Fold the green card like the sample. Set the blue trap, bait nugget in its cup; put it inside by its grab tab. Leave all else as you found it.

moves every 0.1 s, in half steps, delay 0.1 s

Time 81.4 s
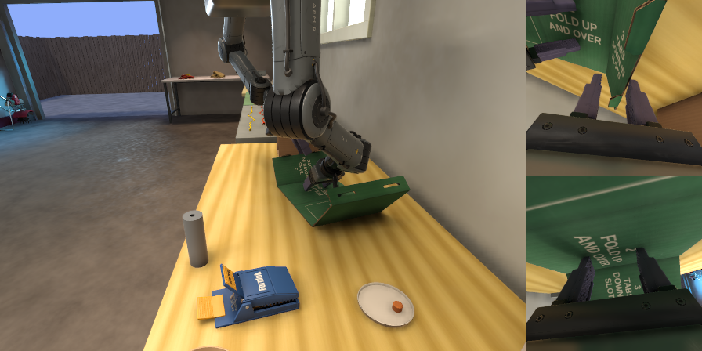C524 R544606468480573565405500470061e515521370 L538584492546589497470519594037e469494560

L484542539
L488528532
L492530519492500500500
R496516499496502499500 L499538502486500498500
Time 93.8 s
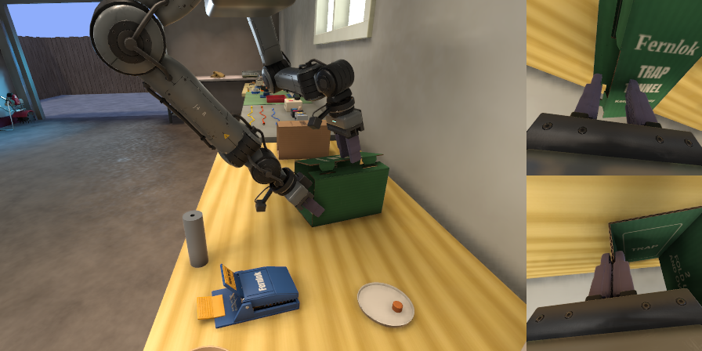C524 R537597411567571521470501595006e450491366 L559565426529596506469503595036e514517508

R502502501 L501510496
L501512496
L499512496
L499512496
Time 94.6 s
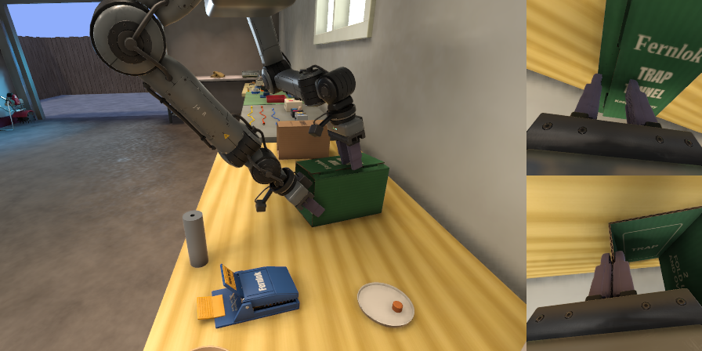C524 R537597411568571521470501595006e450491366 L560569424529596506469503595036e514518506

L499512502
L499512502
L499510502
L499498502
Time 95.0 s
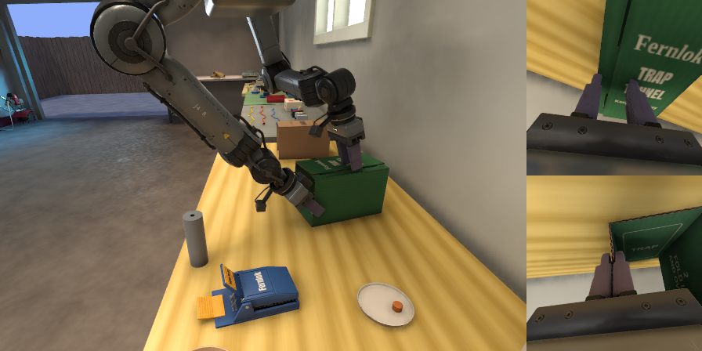C524 R537597411568571521470501595006e450491366 L560570424529596506469503595036e514518506

L499486502
L499486502
L502492501
hold
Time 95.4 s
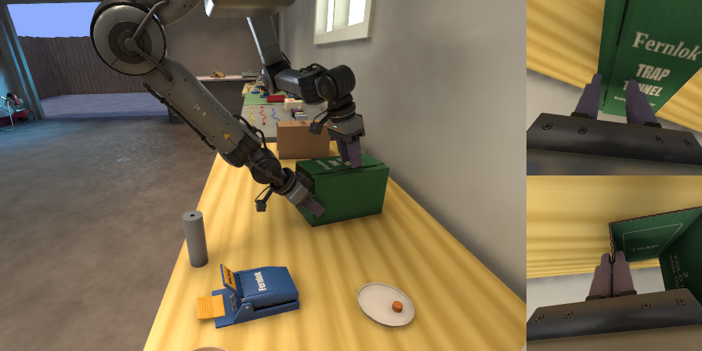C524 R537597411568571521470501595006e450491366 L560568424529596506469503595036e514518506

hold
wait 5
L500506500
L500512500
L500514500
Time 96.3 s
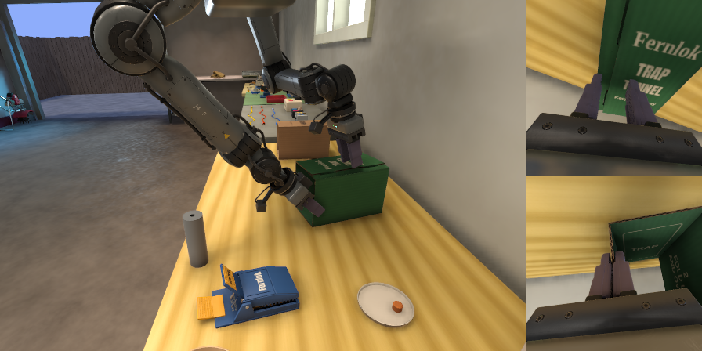C524 R537597411568571521470501595006e451491366 L560568424529596506469503595036e514518506

L500514500
L500516500
L499520502
L499520504
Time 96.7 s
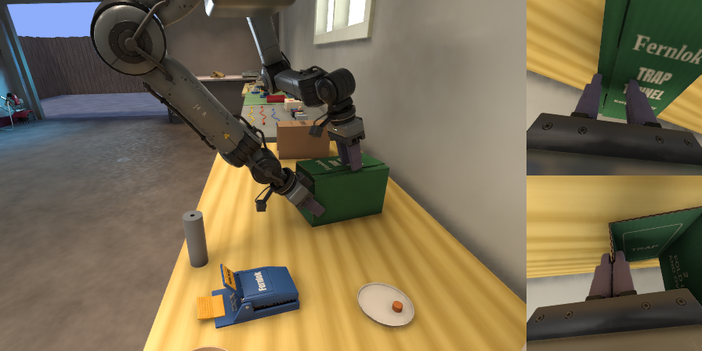C524 R537597411568571521470501595006e451491366 L560570424529596506469503595036e513518506

L499518504
hold
hold
L499498504
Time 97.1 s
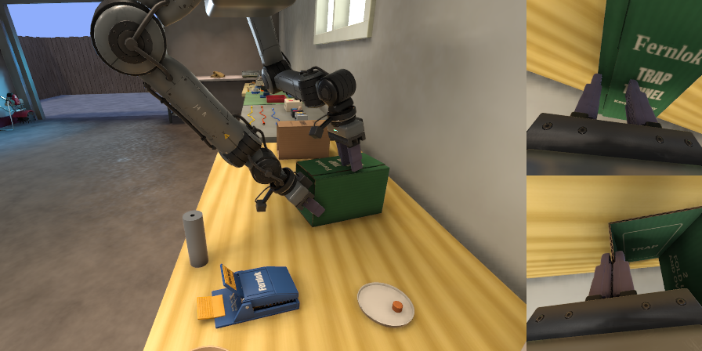C524 R537597411568571521470501595006e451491366 L560571424528596507469503595036e513518505

L499482504
L501482502
L502492501
hold
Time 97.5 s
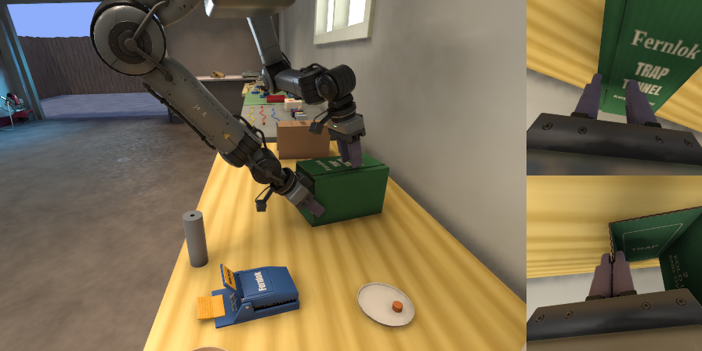C524 R537597411568571521470501595006e450491366 L560568425529596506469503595036e514518506

hold
R498502499500500500523 L500478500500502500500
L504460501501504498496
L512462508501514496500
R496502499 L517476514502526494500
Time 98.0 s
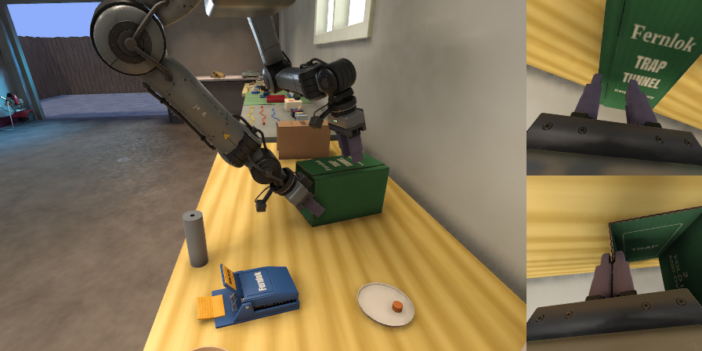C524 R537597411568571521470501595006e450491366 L560565425529596506470503595036e515517507

R481498494 L522486517500532492500
R466496489 L524492516501534490500
R458496487 L524496518500536492500
R460496488500500500540 L524496518500536492500
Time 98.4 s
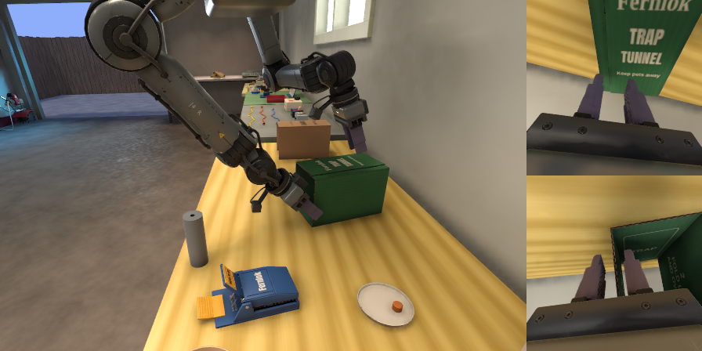C524 R534597410567571521470501595029e449489365 L564560427535594500489504599032e514517513

R466494487499498502540 L522498517501536490500
R473492487499494504540 L524498516499536489500
R485486487498488506540 L524496516499536491500
R491482487495484509540 L522496515499536491500
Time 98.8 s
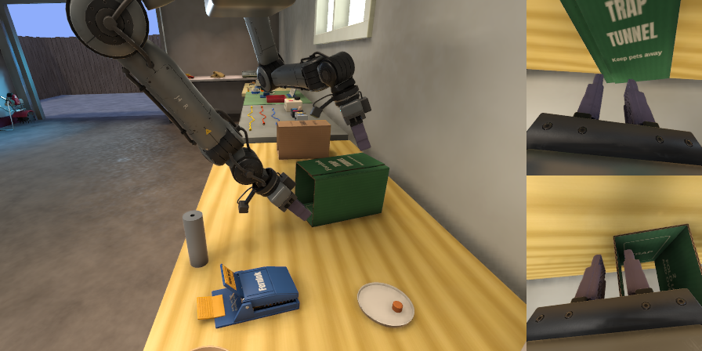C524 R525596407566572522468501595029e446484362 L570559432540591489520503598032e508517519

R500480487495480511534 L525496514497536491500
R502478488494480513500 L524496516497536491500
R504476487494478513500 L522496515496536493500
R504478489495478511500 L522496515496536493500e456510466
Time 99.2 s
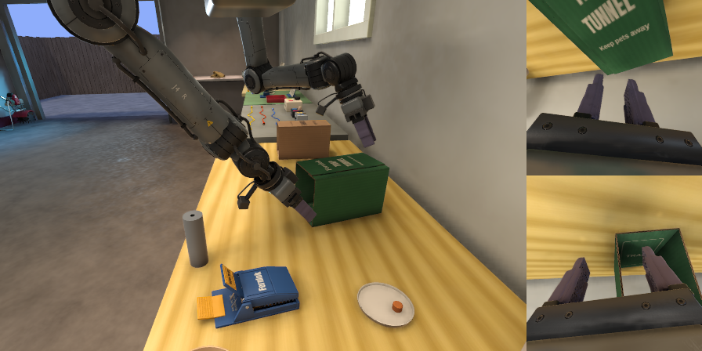C524 R524591404556578527455501589076e447480352 L575558435541588476547503588032e496519518

R504478487493478510500 L522496515496536493500e473506465
R504478489492480512500 L522496517496536493500e490506464
R504478487492480512500 L520496517494536492500e506504468
R502476486493478510500 L520496517494536494500e525502480
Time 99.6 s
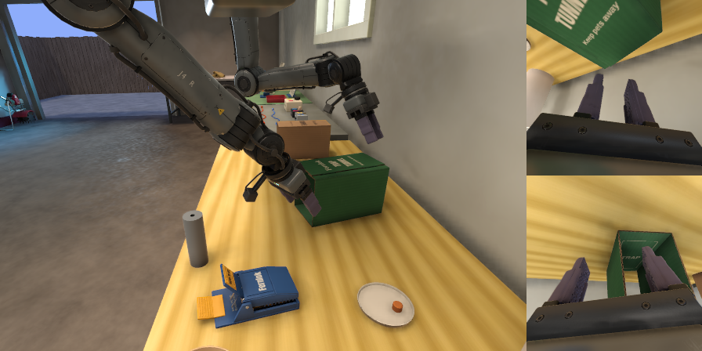C524 R525586401544584531441501581076e450478343 L580557438538584462569502572032e490521510

R502476486493478510500 L520496517494536494500
R505478485491480510500 L518496516493536496500
R505478485491480510500 L518496516493538496500e561490525
R505478485491480510500 L519496514493536496500e566484550
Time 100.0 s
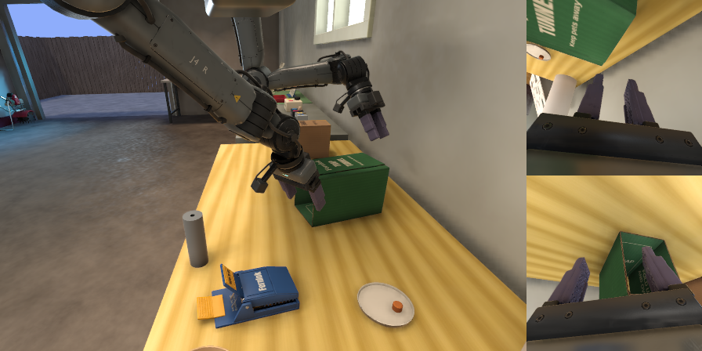C524 R526581398532589532429501570076e455476334 L584556442529580448586501551032e497521509

R504482489491482508500 L515496513495530496500e560480558
R502486492494486506500 L510498514497522497500e544480547
L504498507496512499500e523486526
R501498498 L502500501
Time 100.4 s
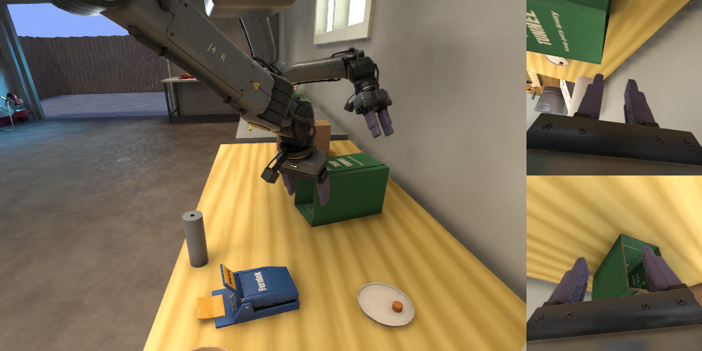C524 R526577396523593530420500560076e460475327 L587555445519577439595500530032e510517519

R498500499500500500500 L498502499500500500500
hold
L500500500
B499498494
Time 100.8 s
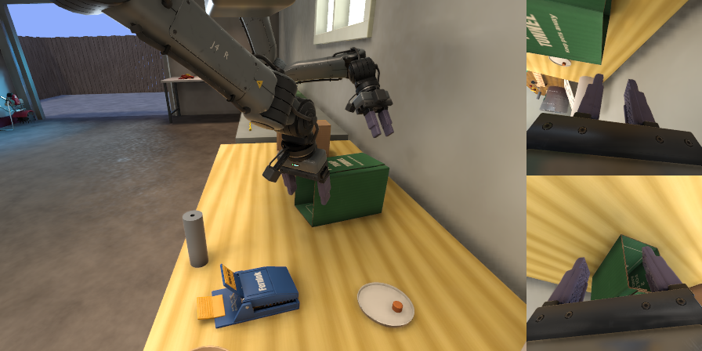C524 R526577395522593530419500559076e460475326 L588555445518577438596500528032e510516520

B499493483
B499488470
B498484458
B497481448
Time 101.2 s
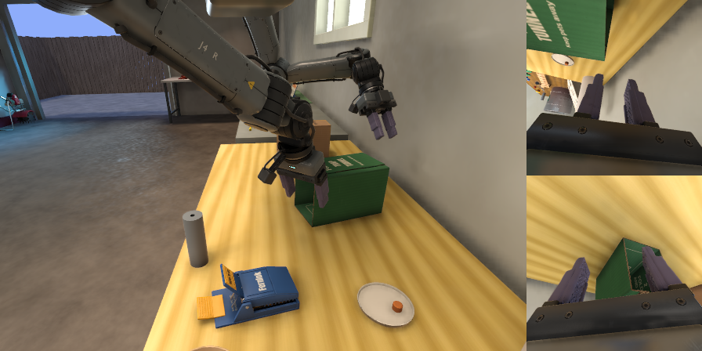C524 R525577392523593529421500562076e455475325 L588555440516577438597500525032e514516516

B497477440
B496475433
B496473428
B495472425
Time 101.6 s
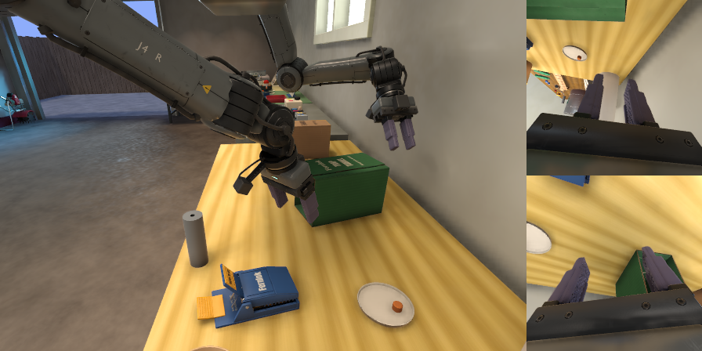C524 R516577376528593524435500576076e436475324 L587555411504577436600500506032e528516501

B495471425
B496472426
B496473428
B496475434
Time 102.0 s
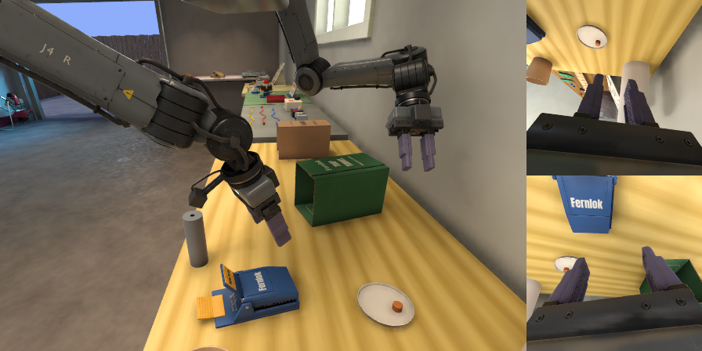C524 R504577361533593518451500587076e412475327 L580555381491577436599500486032e542516478

B496478442
B497482450
B498485460
B499489472
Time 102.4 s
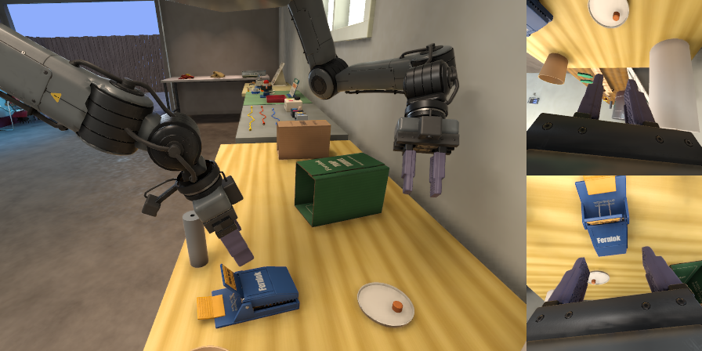C524 R487577349536593511471500596076e393475333 L566555352478577440594500465032e549516458

B500494484
hold
hold
hold
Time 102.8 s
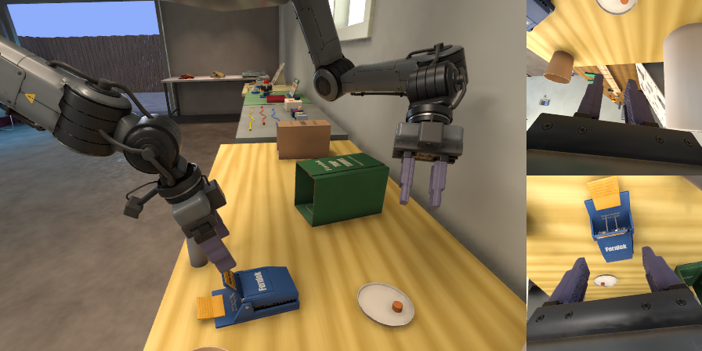C524 R483577346536593509477500597076e388475336 L562555345474577441592500460032e551516452

hold
hold
L500524500e510496514
L500554500e511496518
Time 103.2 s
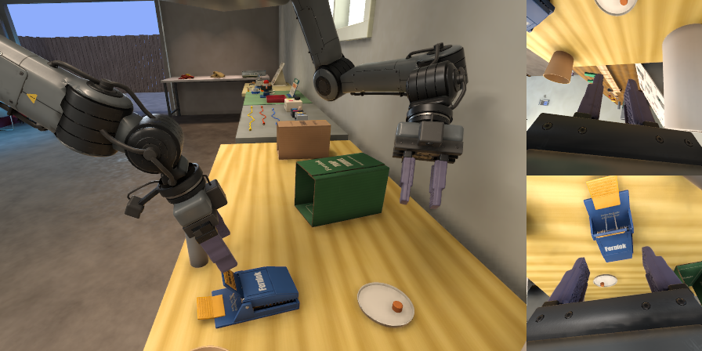C524 R483577346536593509476500597076e388475336 L562556345474577441592500460032e551516452

R500502500 L500580500
L499596498
L499604498
L500602500
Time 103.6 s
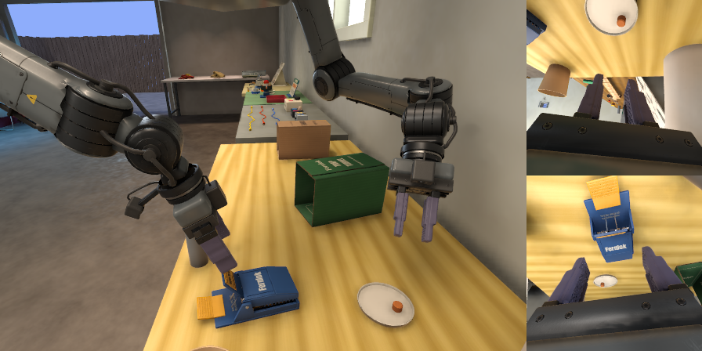C524 R483577346536593509476500597076e388475336 L562574345474577441592500460032e551516454

R500502500 L500586500
L500564500
L500534500
hold
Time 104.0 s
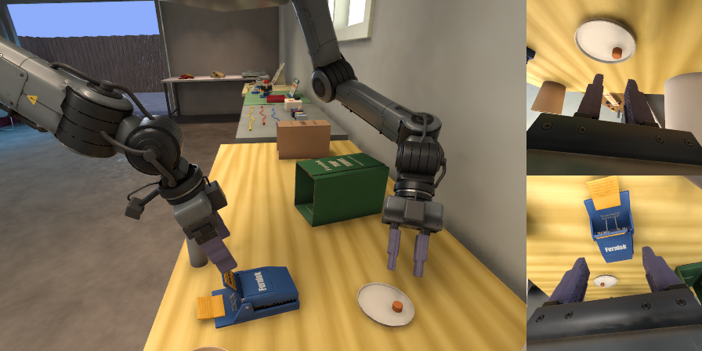C524 R483577346536593509476500597076e388475336 L562591345474577441592500460032e549517451

hold
hold
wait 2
R498524499 L495520488500502500500
R499546498 L490540478
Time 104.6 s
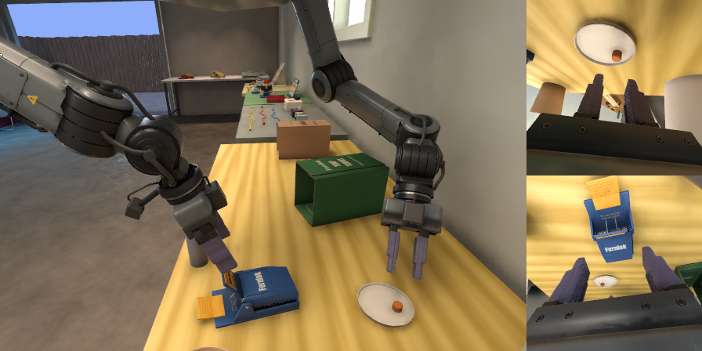C524 R483578346536593509476500597076e388475336 L562592344474577441592500460032e549517451

R501550498 L491544476
R500546500 L492538479
R500542500 L494534486
R500534500 L497526491
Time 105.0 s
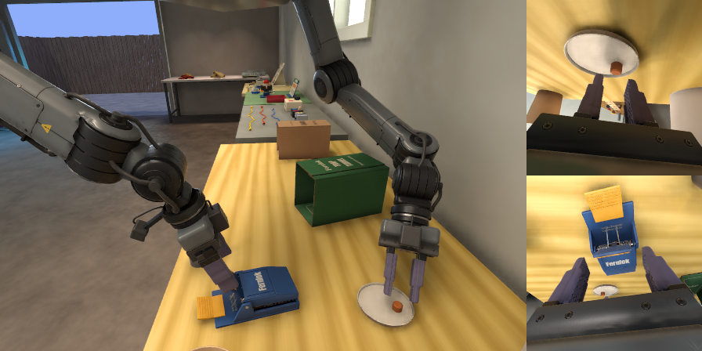C524 R483589346536593509476500597076e391481337 L559601339474577441591500459032e549517443

R500520500 L499516496
R500506500
hold
R500500500500500500460 L500498500500500500482
R500500500500500500460
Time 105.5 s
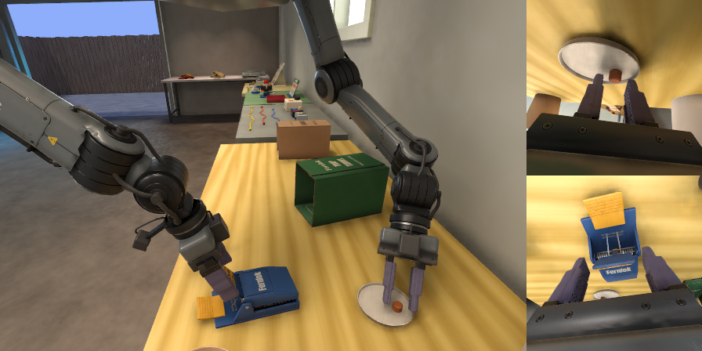C524 R483592346536593509476500597076e393484338 L559604339474577441591500459032e549516440

R500500500500500500460
hold
hold
R500500500500500500460
R500500500500500500490 L500500500500500500497
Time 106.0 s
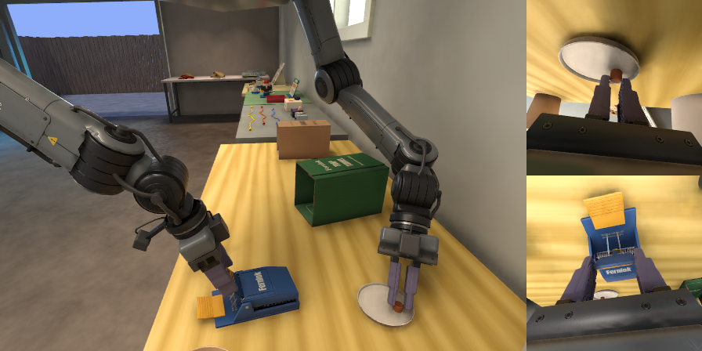C524 R483592346536593509476500597054e393484338 L559604339474577441591500459016e549516440

R500500500500500500490
R500500500500500500490 L499496502
R498508499501500498500 L499478502
R498514499502500494500 L499460504500502500500
R492522498504500487500 L491458508500508500500
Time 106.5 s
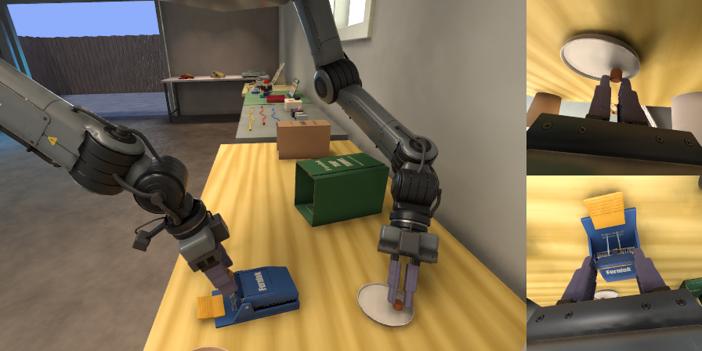C524 R483592346537593509476500597053e393484338 L559602339474577441591500459015e549517442

R488530498506500481500 L478466512499516502500
R484534497506500479500 L463480518498526501500
R482540497506500481500 L454488521497534503500
R482542497505500483500 L449492524497538503500
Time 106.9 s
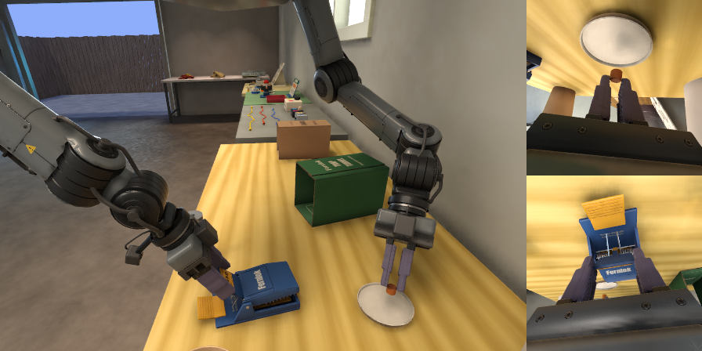C524 R482594345552585513476500597053e391481336 L554595341467576444586500449015e550516445

R484542497505500483500 L449492522497538503500
R488542498505500485500 L449492524497536503500
R490542499504500487500 L449490524497536503500
R492544500504500489500 L446492525499538504500
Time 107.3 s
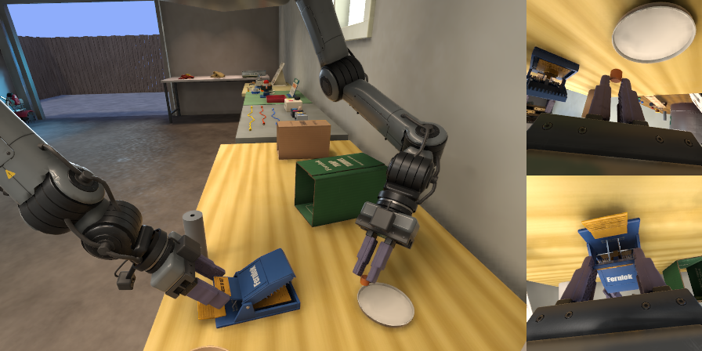C524 R479598345568572517476500597054e393483335 L543593346451574454569500427015e553515443

R494544500503500490500 L449492524499538504500
R496542501502500492500 L451492525498536506500
R498538501501500496500 L450494526499536504500
L449496522499532504500
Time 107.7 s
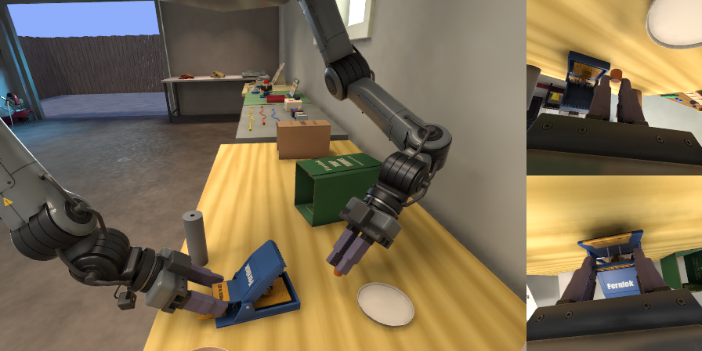C524 R479601345577560519476500597053e397488334 L533592350439572466549500413015e555513438

R496526501 L449500516499528504500
L449506509499520502500e496496474
L448514501499512502500e489498480
L447520494500506500500
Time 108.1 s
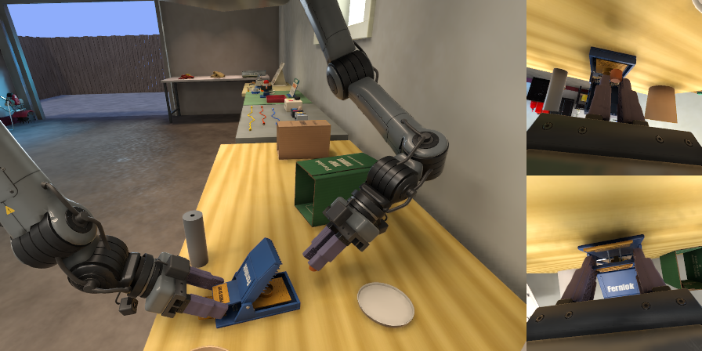C524 R479603345580557520476500597053e398490334 L521591354431570480527500404015e555512432

L449522490
L468514494
L489506501500500500500
L504500501
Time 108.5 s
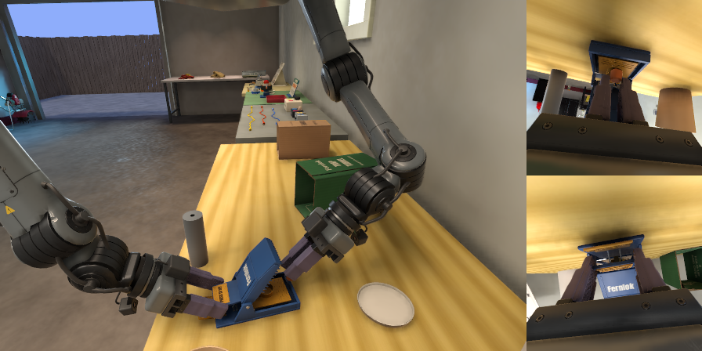C524 R479603345580557520476500597053e398490334 L510596353430570483523500403015e550513429

hold
R496524501 L498500499
R496528501 L482502497
R496530501 L465504491
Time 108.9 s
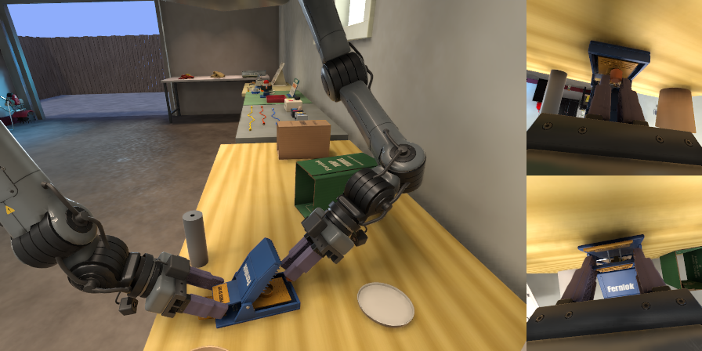C524 R479603345580557520476500597053e398490334 L509596353430570483523500403015e550513428

L457506489
L459508491
L468510494
L478510495
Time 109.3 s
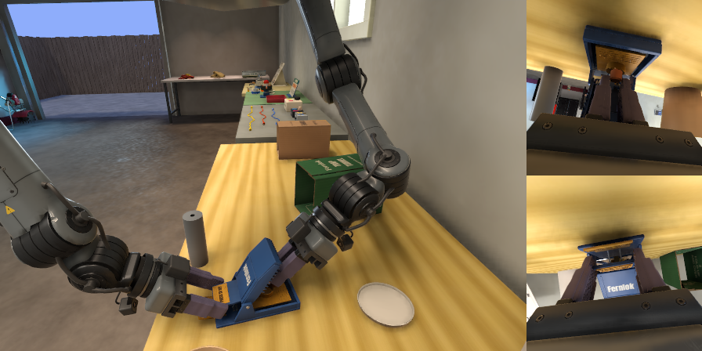C524 R479603345580557520476500597053e398490334 L501597350430569483523500403015e546514427

L488512498
L494512500500500500509
hold
L501502502
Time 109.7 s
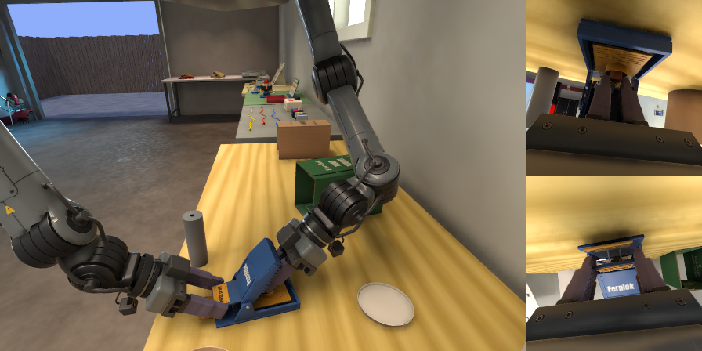C524 R479603345580557520476500597053e398490334 L497600349430569483523500403015e543514424

hold
hold
hold
L507498504
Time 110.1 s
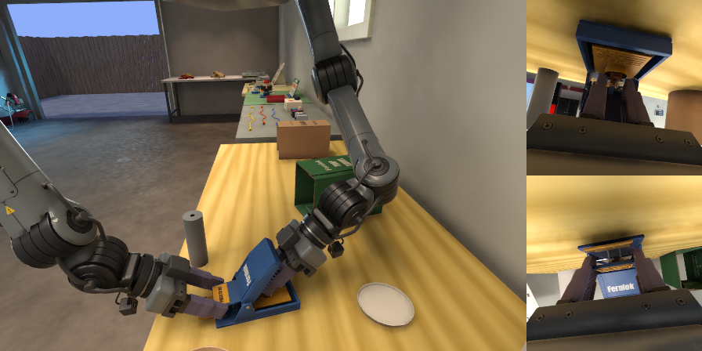C524 R479603345580557520476500597053e398490334 L497600349430569483523500403024e543514424

L538484512
L573468520500500500536
R496524501498500506500 L590462521
R498518499 L585466522
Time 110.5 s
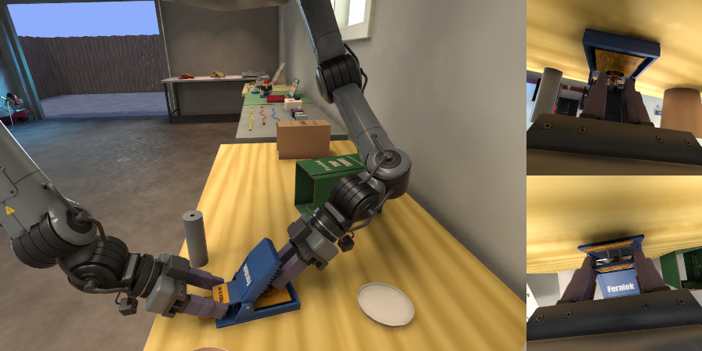C524 R479603345580557520476500597053e398490334 L505596351430570483523500403024e548514427

R498510499499500502500 L583468521
R498504499 L576470519e559474512
R500504500 L547482510e547476504
R502508501500502500500 L517496505e517490499
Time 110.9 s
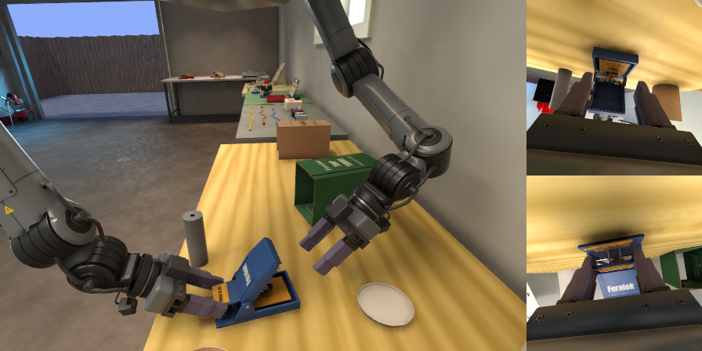C524 R479602345580557520476500597053e397489334 L523589356430569483523500403060e559510432

hold
R502510501500500500500
hold
L500500500
R502508501499500504500
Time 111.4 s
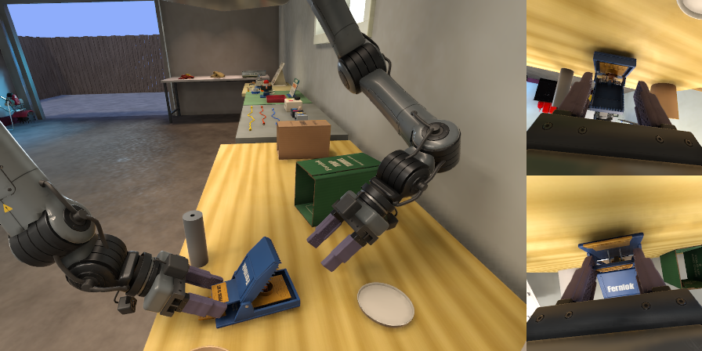C524 R479602345580557520476500597053e397489334 L525588356430569483523500403060e562509432

R504506501496500511500
R504504501496500511500
hold
hold
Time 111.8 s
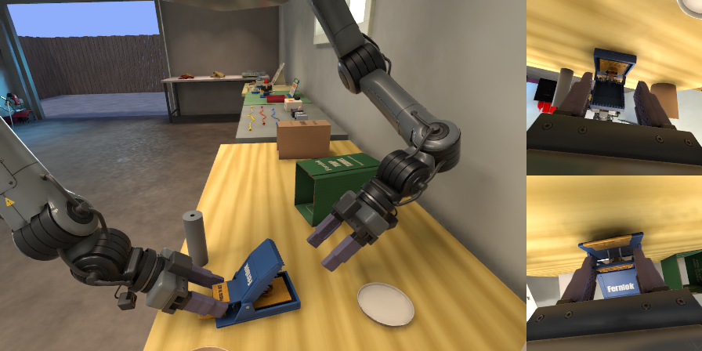C524 R479602345576562519476500597053e396488335 L525588356430569483523500403060e562509432

R500504500499500502521
R500504500498500506500
R500504500
R496504499
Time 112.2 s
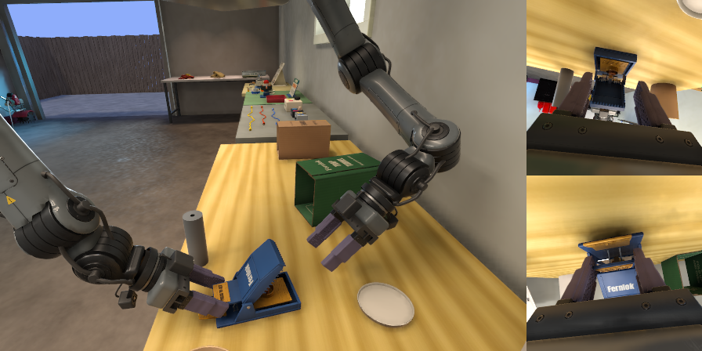C524 R479602345576563519476500597053e396487335 L525588356430569483523500403060e562509432

R485504495498502508500
R469504492498502512500
R459504491498500512500
R463502491497500510500
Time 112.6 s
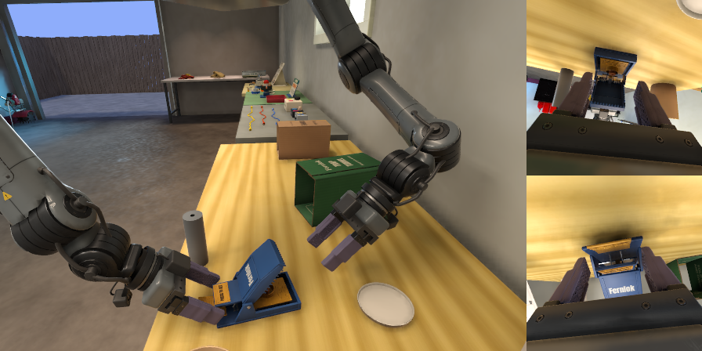C524 R477603344573566517477500597074e395486335 L525588356430569483523500403060e562509432

R478502495498500508500
hold
hold
hold
